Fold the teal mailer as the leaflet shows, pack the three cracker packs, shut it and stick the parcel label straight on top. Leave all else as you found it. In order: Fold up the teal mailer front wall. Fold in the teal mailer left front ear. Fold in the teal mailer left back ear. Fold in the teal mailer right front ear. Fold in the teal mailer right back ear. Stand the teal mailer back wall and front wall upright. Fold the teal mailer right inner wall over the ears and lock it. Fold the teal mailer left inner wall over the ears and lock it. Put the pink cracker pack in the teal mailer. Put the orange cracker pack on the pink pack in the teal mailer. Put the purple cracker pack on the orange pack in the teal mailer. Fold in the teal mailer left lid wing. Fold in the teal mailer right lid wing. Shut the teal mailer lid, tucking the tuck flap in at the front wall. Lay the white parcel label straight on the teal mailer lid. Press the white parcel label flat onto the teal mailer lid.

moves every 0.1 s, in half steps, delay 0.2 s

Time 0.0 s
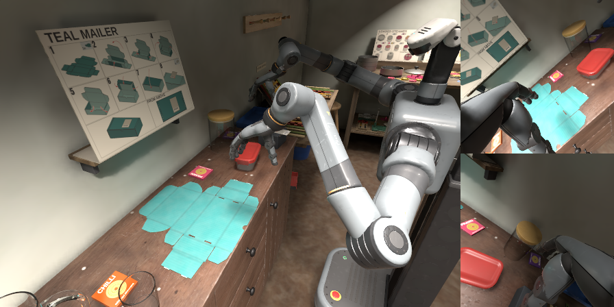C529 R533589528500600500414500551096t517487622i529606624m506607625r482607621e631567553 L516596415499600500586501448096t517513622i529394623m506393625r482393621e569604339

hold
L501500503
L501500511503500499500
L503500524507500498500e491506510
L504500541509502497500e478512522
L507500559512502495500e472512529
L512500575516502495500e468510534
L520496588519504493500e464508541
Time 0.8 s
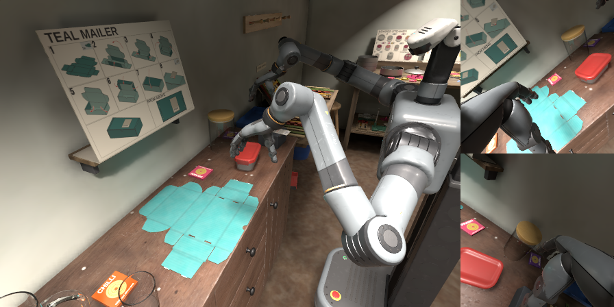C529 R533589528500600500414500551096t517487622i529606624m506607625r482607621e631567552 L516596420501600505585501448096t517513622i529394623m506393625r482393621e567605341

L529492601518506491500e457508549
L540488613518508491500e452500560
L550486621518510491500e450496566
L561482624518510491500
L573480622515510492500
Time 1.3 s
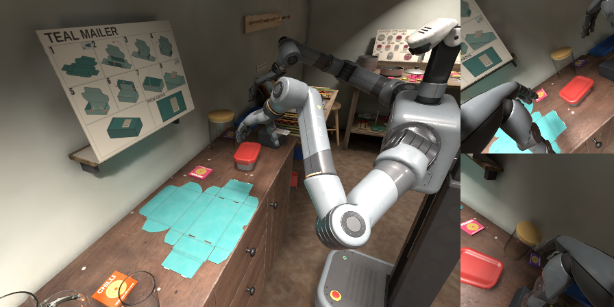C529 R533589528500600500414500551096t517487622i529606624m506607625r482607621e631567553 L523594446509598519583504444096t517513622i529394623m506393625r482393621e556605354

L581482616511512493500e458472573
L588484607508512494500e464462575
L589488595506510495500e470460570
L589494583503510497500e475458566
L583498568503508499500e481458559
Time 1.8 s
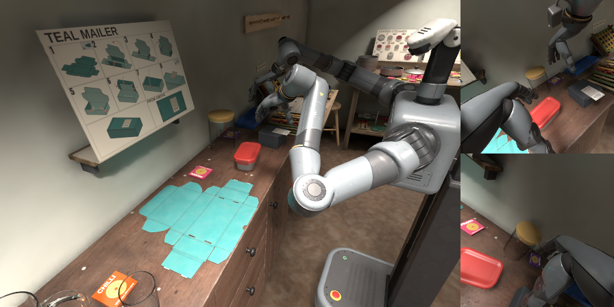C529 R533589528500600500414500551096t517487622i529606624m506607625r482607621e631567552 L544589478518594528576504435096t517513622i529394623m506393625r482393621e543599375

L573500554502506501500e487460548
L562504543500506500500e491466541
L549506530500504500500e495472534
L533504521500504500500e498476520
L520502510500502500500
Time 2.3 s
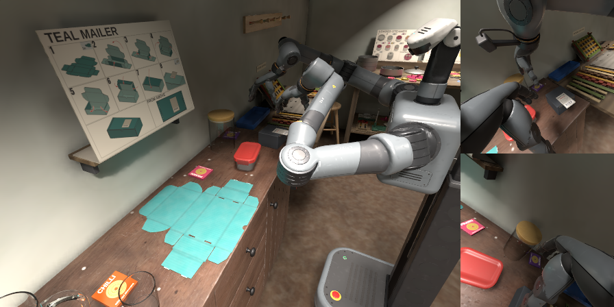C529 R533589528500600500414500551096t517487622i529606624m506607625r482607621e631567552 L564589495521594527572504430096t517513622i529394623m506393625r482393621e538587390

L510502503
L502500501500500500500
L500500500
hold
hold
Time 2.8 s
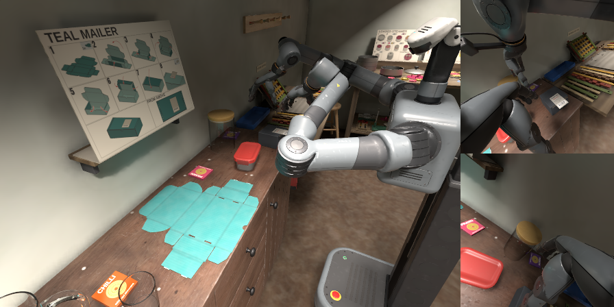C529 R533589528500600500414500551096t517487622i529606624m506607625r482607621e631566553 L571590498521594526570504429096t517513622i529394623m506393625r482393621e538584394

Lm500504500
Lm500524498r501516502
Lm500550481r504543493
Li500501500m500556457r505562466
Lm500536457r503548449
Lm500514473r501523458
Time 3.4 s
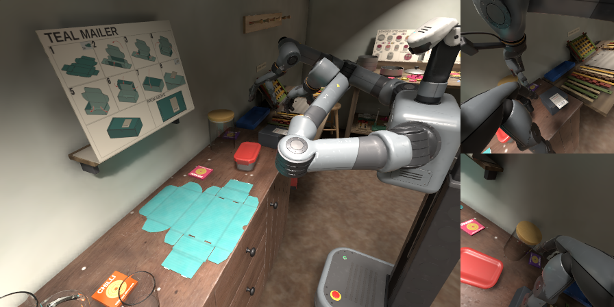C529 R533589528500600500414500551096t517487622i529606624m506607625r482607621e631566553 L571590498521594526570504429083t517513622i529394624m506432615r485424619e538584394

Lm500503491
Lm500501495r500501493
Lm500500496r500500495
R503502499498500499500
R503506497491500501500
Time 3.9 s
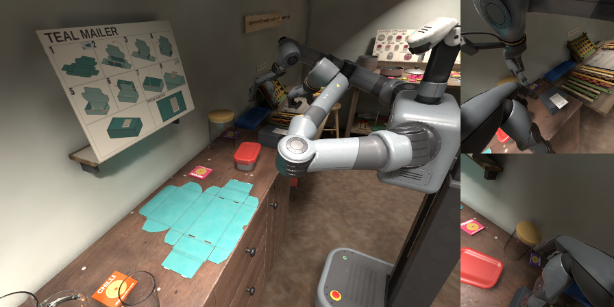C529 R533589528500600500414500551096t517487622i529606624m506607625r482607621e631566553 L571590498521594526570504429071t517513622i529395624m506456577r487460570e538584394

R508514494482500503500
R514520490472500504500e530518518
R519522487460500506500e540516521
R522520484450502507500e549520524
R526514483439508508500e557524524
